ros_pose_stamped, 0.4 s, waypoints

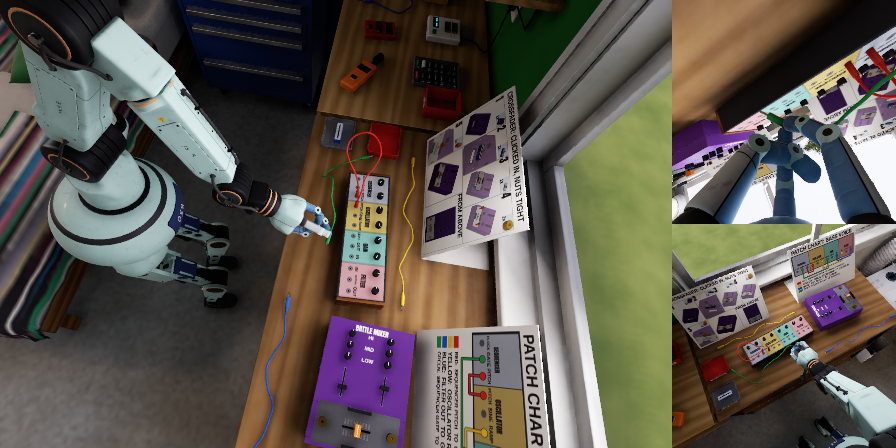R 489 -186 996, 75 -21 -62, 65 31 69, 13, tips 0 27 99, 8 4 146, -6 5 146. Base. Camera 434 -517 1759, 10 42 -90, 99 -10 6
pose: {position: {x: 0.4887, y: -0.1859, z: 0.9962}, orientation: {x: 0.564, y: 0.702, z: 0.171, w: 0.400}}
gripper: {position: 0.0129}
thumb: {thumb_x: 0.0000, thumb_y: 0.0270, thumb_z: 0.0994}
index: {index_x: 0.0076, index_y: 0.0037, index_z: 0.1464}
middle: {middle_x: -0.0060, middle_y: 0.0052, middle_z: 0.1459}
base: {forward: 0.0000, left: 0.0000, turn_left: 0.000}

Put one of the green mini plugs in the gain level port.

pose: {position: {x: 0.5241, y: -0.1713, z: 1.0016}, orientation: {x: 0.637, y: 0.528, z: 0.347, w: 0.442}}
gripper: {position: 0.0000}
thumb: {thumb_x: 0.0000, thumb_y: 0.0271, thumb_z: 0.0994}
index: {index_x: -0.0032, index_y: 0.0027, index_z: 0.1414}
middle: {middle_x: 0.0034, middle_y: 0.0034, middle_z: 0.1412}
